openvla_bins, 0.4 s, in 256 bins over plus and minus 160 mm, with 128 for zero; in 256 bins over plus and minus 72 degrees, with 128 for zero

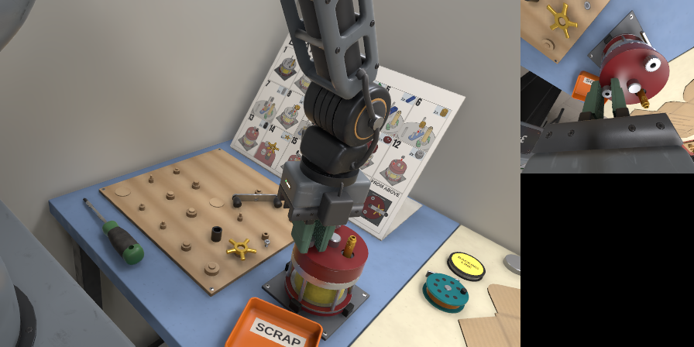R 66 84 544, -15 84 52, 95 -2 31, 15. Base. Camera 455, 15 -84 -52

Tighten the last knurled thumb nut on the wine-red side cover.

128 128 128 115 198 172 1 128 128 128
